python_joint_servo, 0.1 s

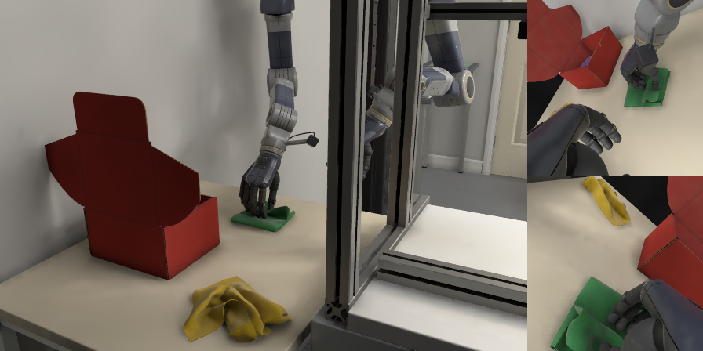R joints -1 -6 -27 83 -26 -46 39, 413 -63 19, 1 0 -100, 100 0 1, 22, tips 16 27 124, 21 65 125, 4 64 125, -13 64 122, -28 66 110. L joints -51 -16 45 110 36 -70 -42, 366 136 131, 0 0 -100, -67 74 0, 40, tips 15 -19 124, 21 -74 125, 4 -74 126, -12 -75 122, -28 -76 109. Torso joints 741. Base. Camera 1452 559 549, -81 -49 -34, -51 86 -3
right.servo_j([-0.017, -0.097, -0.471, 1.456, -0.451, -0.811, 0.689])
right.gripper.move(0.022)
right.move_thumb(0.016, 0.027, 0.124)
right.move_index(0.021, 0.065, 0.125)
right.move_middle(0.004, 0.064, 0.125)
right.move_ring(-0.013, 0.064, 0.122)
right.move_little(-0.028, 0.066, 0.110)
left.servo_j([-0.883, -0.278, 0.792, 1.912, 0.622, -1.215, -0.739])
left.gripper.move(0.040)
left.move_thumb(0.015, -0.019, 0.124)
left.move_index(0.021, -0.074, 0.125)
left.move_middle(0.004, -0.074, 0.126)
left.move_ring(-0.012, -0.075, 0.122)
left.move_little(-0.028, -0.076, 0.109)
torso.move(0.741)
base.move(0.000, 0.000, 0.000)

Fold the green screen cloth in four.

right.servo_j([-0.016, -0.105, -0.468, 1.465, -0.445, -0.818, 0.680])
right.gripper.move(0.032)
right.move_thumb(0.015, 0.021, 0.123)
right.move_index(0.021, 0.069, 0.125)
right.move_middle(0.004, 0.069, 0.125)
right.move_ring(-0.013, 0.070, 0.122)
right.move_little(-0.028, 0.072, 0.110)
left.move_thumb(0.015, -0.020, 0.124)
left.move_middle(0.004, -0.074, 0.125)
left.move_ring(-0.012, -0.074, 0.122)
